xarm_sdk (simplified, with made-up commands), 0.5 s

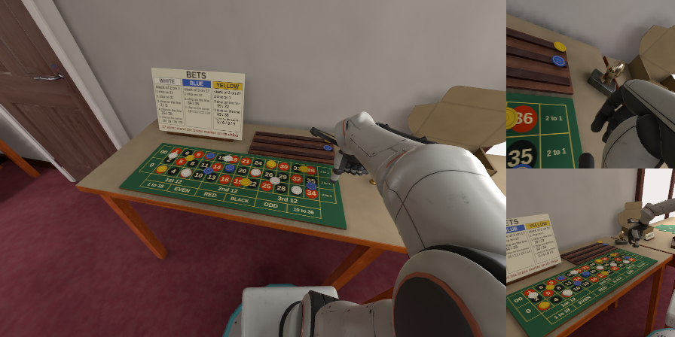R 504 -182 67, 1 2 -100, 67 -75 -1, 22, tips 24 36 155, 24 97 157, 9 62 105, -14 57 93, -30 55 85. Base. Camera 23 155 565, 73 -1 -69, -2 -100 0
arm.set_servo_cartesian([503.8, -181.8, 67.2, -179.6, -0.9, 41.8])
arm.set_gripper_position(138)
arm.move_thumb(24.0, 36.0, 154.9)
arm.move_index(23.7, 97.0, 156.8)
arm.move_middle(9.0, 61.9, 105.1)
arm.move_ring(-14.2, 57.4, 93.4)
arm.move_little(-30.4, 55.3, 84.8)
base.move(0.0, 0.0, 0.0)

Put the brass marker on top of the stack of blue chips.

arm.set_servo_cartesian([518.7, -307.8, 67.1, -180.5, -0.5, 31.7])
arm.move_thumb(23.9, 36.2, 154.9)
arm.move_index(23.5, 96.9, 156.8)
arm.move_middle(9.0, 62.0, 104.4)
arm.move_ring(-14.2, 57.6, 93.7)
arm.move_little(-29.5, 55.6, 84.2)
base.move(-0.1, -0.2, 0.0)
